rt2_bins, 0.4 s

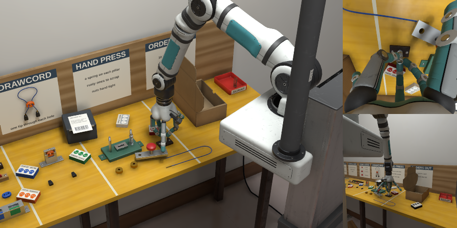R 578 36 54, 0 0 -100, 90 43 0, 12, tips 0 -14 146, 110 -36 131, 8 11 146, -8 11 146, -110 -36 132. Base. Camera -624 1204 1370, 57 -57 -59, -71 -71 0

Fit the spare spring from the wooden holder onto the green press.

0 128 128 142 128 128 128 255 128 128 128 123 130 132 128 128 128 128 128 128 134 130 133 128 128 128
